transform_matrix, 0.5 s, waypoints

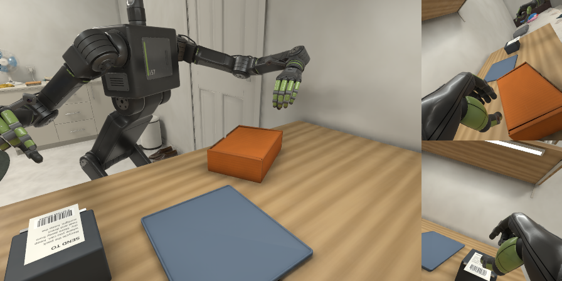R 201 -540 181, 79 4 -62, 59 -33 73, 22, tips 15 21 124, 15 72 126, 6 44 75, -10 41 66, -22 39 60. L 544 37 166, -7 -36 -93, 1 93 -36, 26, tips 15 -26 125, 21 -67 126, 4 -68 125, -12 -68 122, -27 -70 109. Base. Camera 673 -742 349, -41 83 -38, 90 44 -3
right matrix: 0.174 0.592 0.787 0.201 0.943 -0.332 0.040 -0.540 0.285 0.735 -0.616 0.181; gripper: 0.022; thumb: 0.015 0.021 0.124; index: 0.015 0.072 0.126; middle: 0.006 0.044 0.075; ring: -0.010 0.041 0.066; little: -0.022 0.039 0.060
left matrix: -0.997 0.009 -0.073 0.544 0.035 0.932 -0.361 0.037 0.065 -0.363 -0.930 0.166; gripper: 0.026; thumb: 0.015 -0.026 0.125; index: 0.021 -0.067 0.126; middle: 0.004 -0.068 0.125; ring: -0.012 -0.068 0.122; little: -0.027 -0.070 0.109
base: 0.000 0.000 0.000

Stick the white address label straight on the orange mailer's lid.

right matrix: 0.175 0.595 0.784 0.207 0.943 -0.331 0.041 -0.540 0.284 0.732 -0.619 0.179; middle: 0.006 0.043 0.075
left matrix: -0.997 0.007 -0.077 0.550 0.034 0.932 -0.361 0.037 0.069 -0.363 -0.929 0.162
base: -0.004 0.001 -0.017
